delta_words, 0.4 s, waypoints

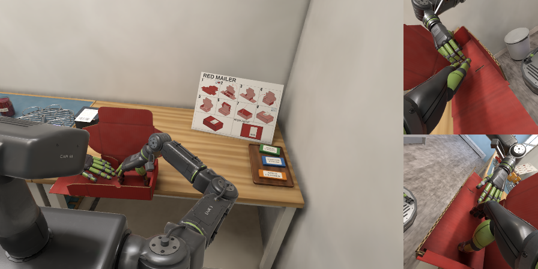R -217 750 725, -1 100 1, -100 -1 3, 80, tips 16 -2 124, 21 93 126, 4 92 125, -13 95 122, -27 95 107. L -400 774 741, 13 99 0, -99 13 2, 30, tips 55 -104 74, 27 -144 97, 5 -154 101, -17 -144 98, -40 -124 84. Base. Camera 1587, 4 57 82, 100 -7 0

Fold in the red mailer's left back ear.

R right 3 down 15 near 1 tipnear 1 tipleft 1 close 2t499502500i500499500m500501500r500500500l500502500 L left 73 up 3 near 19 tipnear 1 ccw 3 tipleft 2t500500500i500499499m500500500r500500500l499500500 B500500500
